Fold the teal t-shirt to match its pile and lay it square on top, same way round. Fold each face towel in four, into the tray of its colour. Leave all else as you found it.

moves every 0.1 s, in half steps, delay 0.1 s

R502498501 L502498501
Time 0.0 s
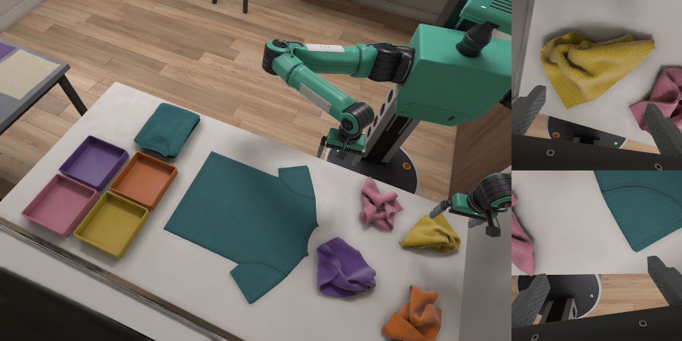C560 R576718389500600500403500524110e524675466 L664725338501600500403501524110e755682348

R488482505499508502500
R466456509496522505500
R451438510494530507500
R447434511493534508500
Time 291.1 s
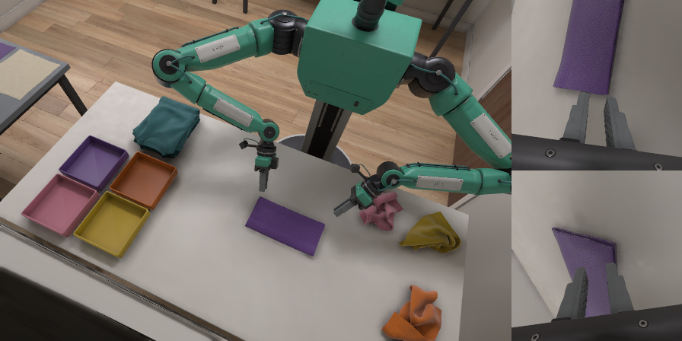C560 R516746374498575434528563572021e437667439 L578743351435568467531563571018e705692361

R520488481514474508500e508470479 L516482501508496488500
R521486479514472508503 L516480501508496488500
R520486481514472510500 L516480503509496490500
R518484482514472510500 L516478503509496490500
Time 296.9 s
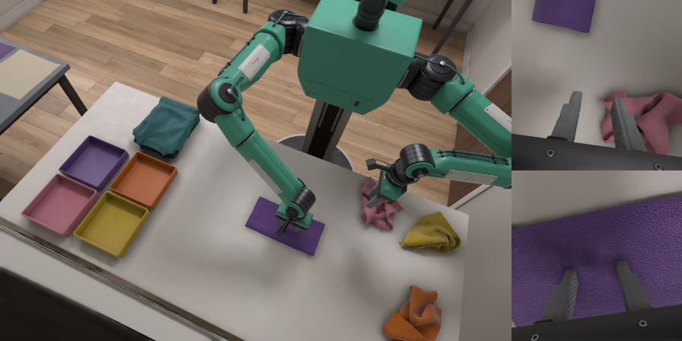C560 R539759343499600500409500542044e479654395 L598718351477597490537518591033e702671354

hold
hold
R499502504500500500495
hold
R499502504500500500497
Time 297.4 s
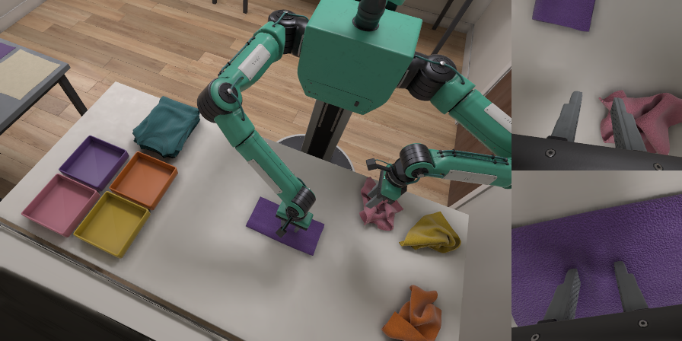C560 R539759343500600500409500542037e479654395 L598718350477597490537518591033e702671354

hold
R499502504500500500495
hold
R498502501500500500495
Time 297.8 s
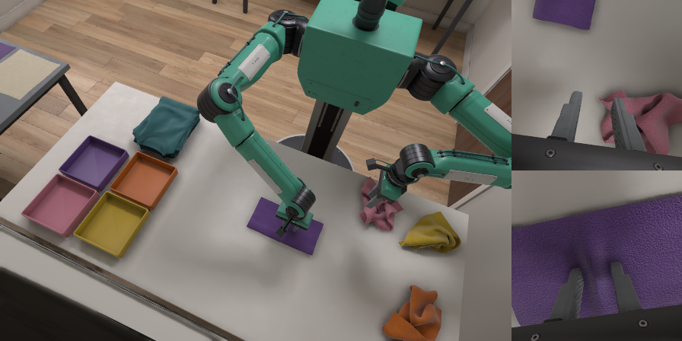C560 R539759344500600500409500542032e479654395 L598718350477597490537518591033e702671354

hold
R499502504500500500497
hold
hold
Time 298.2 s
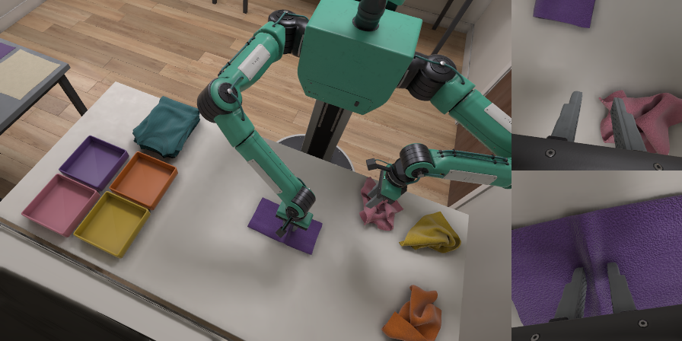C560 R539759343500600500409500542024e479654395 L598718350477597490537518591033e702671354

R499502504500500500495
hold
R499504504500500500495
hold
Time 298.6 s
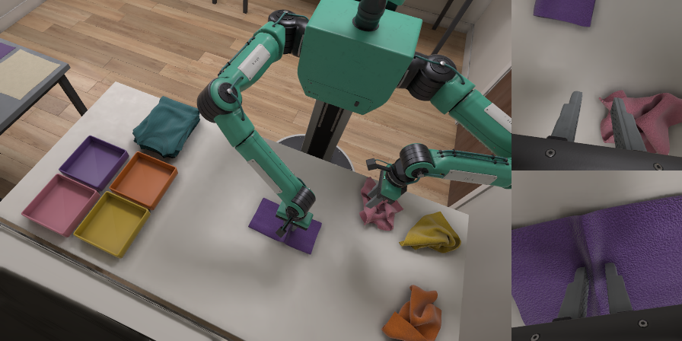C560 R539759344500600500409500542016e479654395 L598718350477597490537518591033e702671354

R499502504500500500497
hold
R498502501500500500496
hold
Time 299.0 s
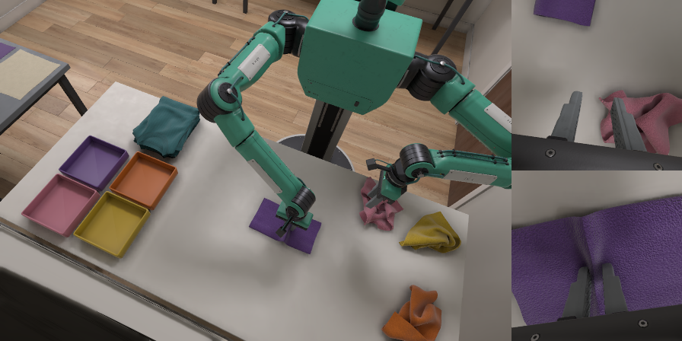C560 R539759343500600500409500542011e479654395 L598718350477597490537518591033e702671354

R499504504500500500497
hold
R499502504500500500497
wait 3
R499492504
R499480504
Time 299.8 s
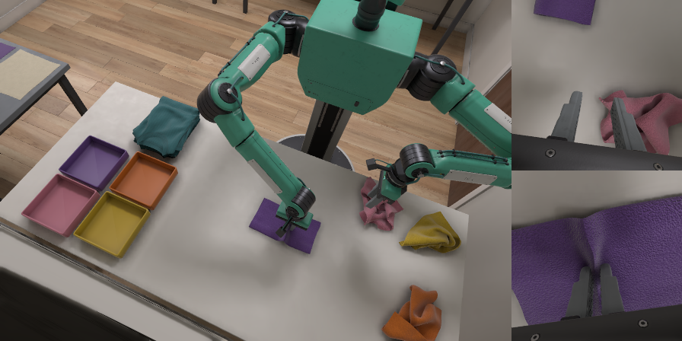C560 R539758344499600500409500542009e479654395 L598718350477597490537518591033e702671354

R499474502500500500497
R499470502
R499470502
R498468501
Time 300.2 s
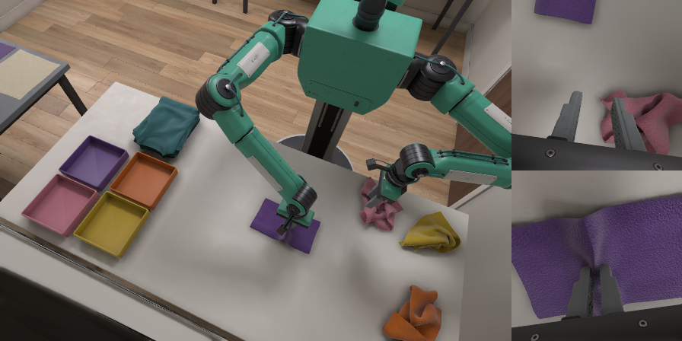C560 R539753344499600500409499542009e478651396 L598718350477597490537518591033e702671354

R499464502
R499456502
R499452504e498470508
R499450504
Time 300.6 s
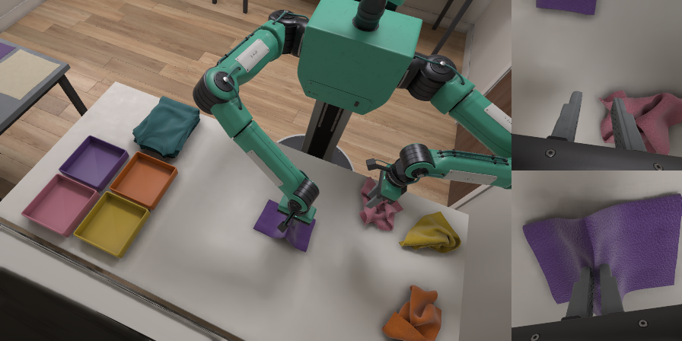C560 R539744344499600500409499542009e477645398 L597718350477597490537518591033e702671354

R499450502
R501450502
R499452502
R497452503
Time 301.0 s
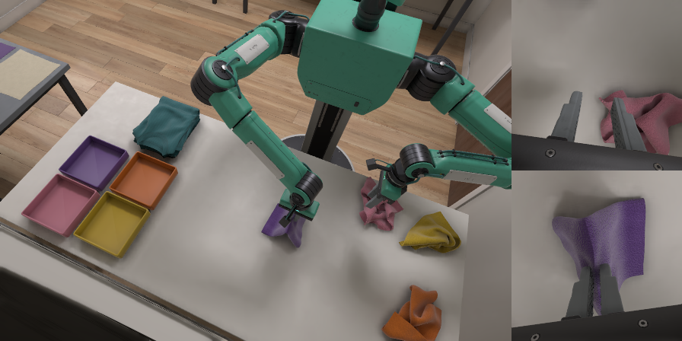C560 R539733344499600500409499542009e476640400 L598718350477597490537518591033e702671354

R486450504
R478448504
R471448506
R469448505e481472523
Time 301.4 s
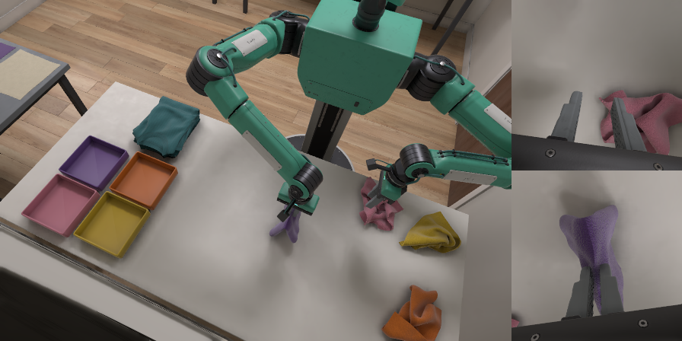C560 R535724344499600500409499542009e473634404 L597718350477597490537518591033e702671354

R471448506
R471448506
R471448506
R472452504
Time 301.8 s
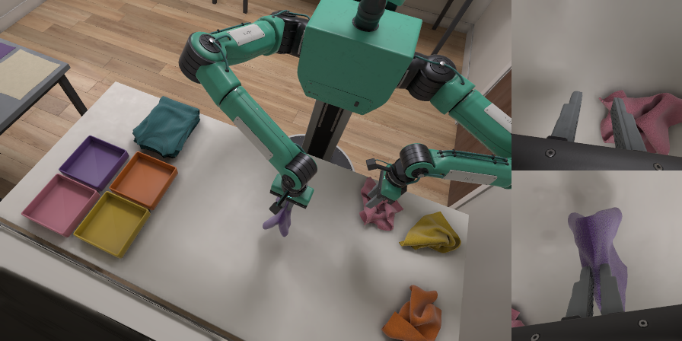C560 R529713345499600500409499542009e469629409 L598718350477597490537518591033e702671354

R482470503
hold
L499498502
hold
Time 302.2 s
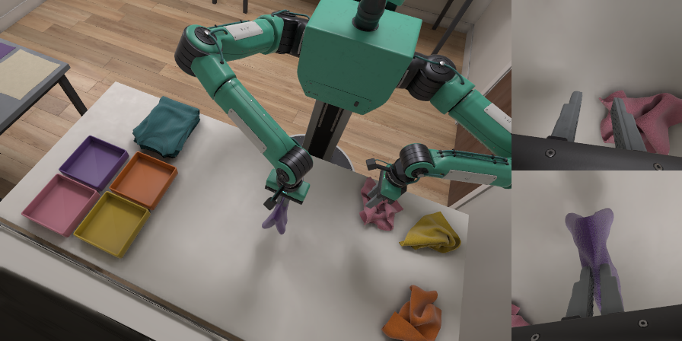C560 R527710345499600500409499542009e467628411 L597718350477597490537518591033e702671354

R499498504
hold
hold
hold
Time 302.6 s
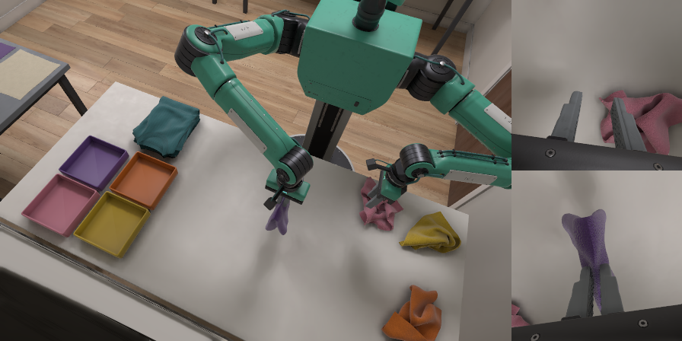C560 R527710345499600500409499542009e467627411 L597718350477597490537518591033e702671354

hold
hold
hold
hold
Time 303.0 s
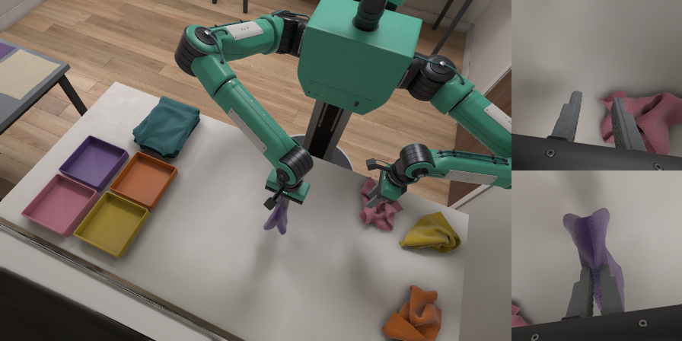C560 R527710345499600500409499542009e467628411 L597718350477597490537518591033e702671354

hold
hold
hold
hold
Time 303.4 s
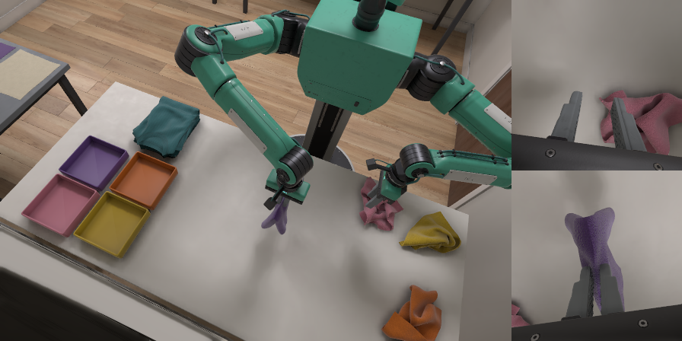C560 R527710345499600500409499542009e467628411 L597718350477597490537518591033e702671354

hold
hold
hold
hold
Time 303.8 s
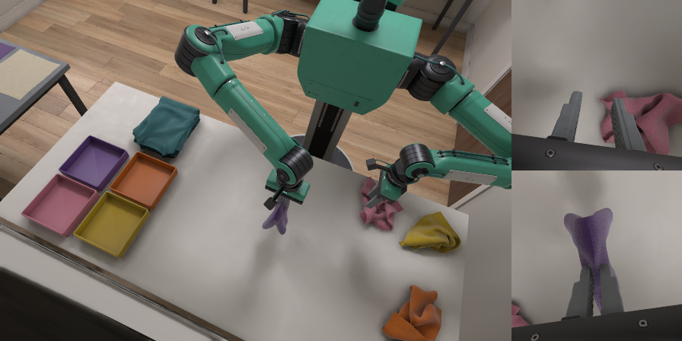C560 R527710345499600500409499542009e467628411 L597718350477597490537518591033e702671354

hold
hold
hold
hold
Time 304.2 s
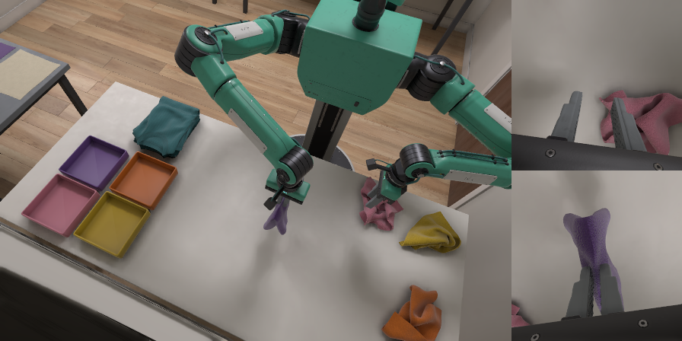C560 R527710345499600500409499542009e467628411 L597718350477597490537518591033e702671354

hold
hold
hold
hold
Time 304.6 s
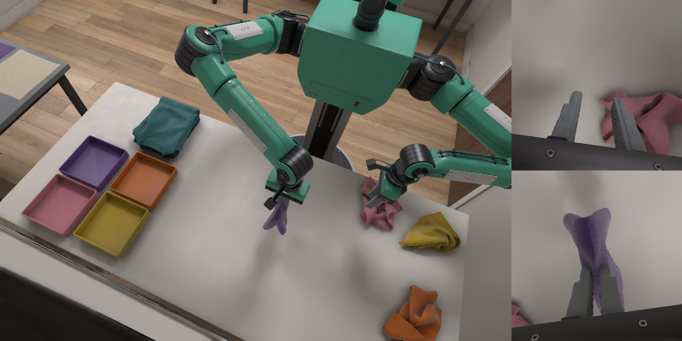C560 R527710345499600500409499542009e467628411 L597718350477597490537518591033e702671354

hold
hold
hold
hold
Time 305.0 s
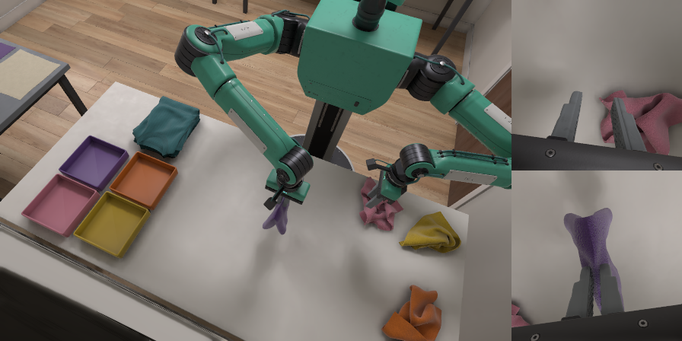C560 R527710345499600500409499542009e467628411 L597718350477597490537518591033e702671354

hold
hold
hold
hold
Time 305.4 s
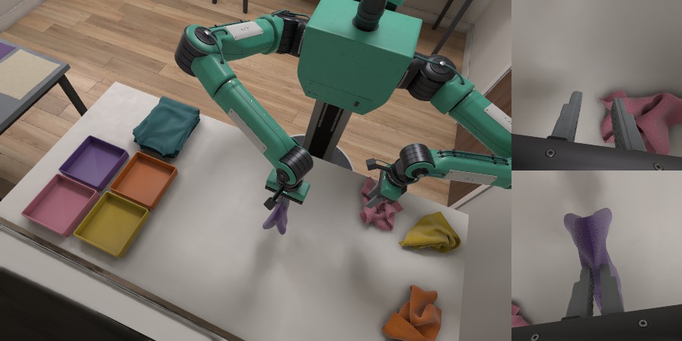C560 R527710345499600500409499542009e467628411 L597718350477597490537518591033e702671354

hold
B500497500
B500489500
B501479500
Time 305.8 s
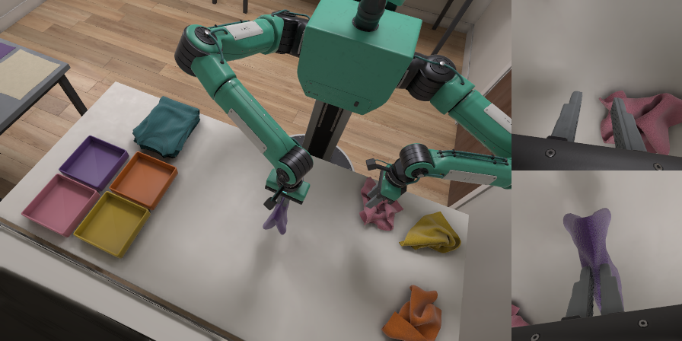C560 R525710346499600500409499542009e466628412 L596719351477597491537518591033e701671354

B501470500
B501461500
B501453500
B502446500
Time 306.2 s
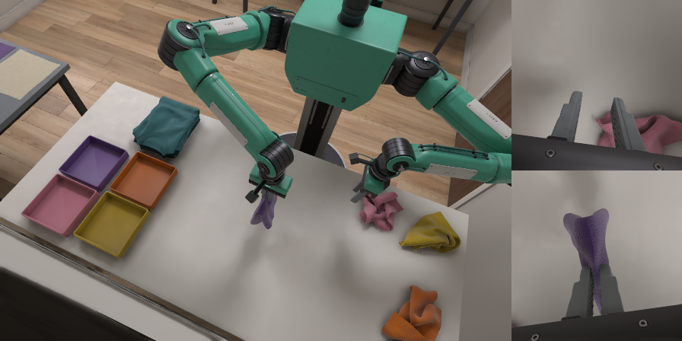C560 R511710351499600500409499542009e451628418 L581718357477597490537518591033e686671360

B502441499
B502436499
B501432499
B502430499
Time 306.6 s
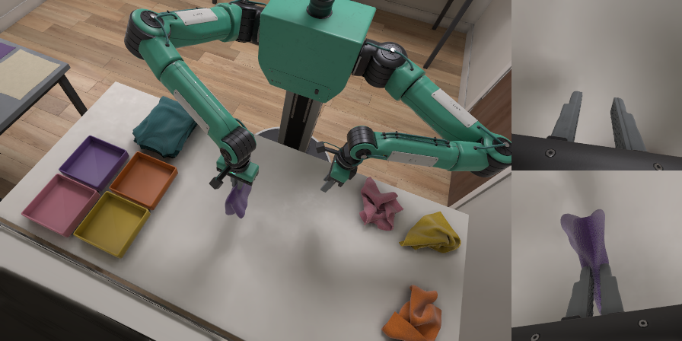C560 R486710361499600500409499542009e426628428 L556718367477597490537518591033e661671370

B502427499
B502428500
B502430500
B502433499
